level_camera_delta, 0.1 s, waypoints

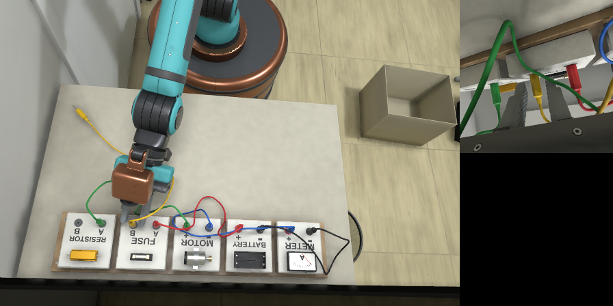R -111 726 132, -19 49 -85, 98 0 -22, 25. Camera 789, 11 92 36, 99 -12 0

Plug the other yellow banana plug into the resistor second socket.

R501497505502500500500
